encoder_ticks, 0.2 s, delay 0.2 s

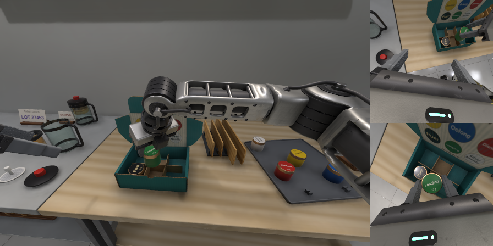R joints 98 11 -88 96 -103 76 54, 462 81 144, 37 26 -89, 56 -83 -1, 51. L joints 25 76 13 130 -84 89 13, 380 294 237, 55 -32 -77, -50 -86 0, 110. Torso joints 317. Base. Camera 131 -5 416, 87 -5 -49, -5 -100 0
3164,2171,1048,3142,877,2910,2658,51,2331,2914,2195,3525,1087,3056,2197,110,317,0,0,2048

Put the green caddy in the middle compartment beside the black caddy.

3153,2173,1039,3145,864,2900,2661,48,2332,2915,2193,3524,1087,3055,2197,110,317,0,0,2048
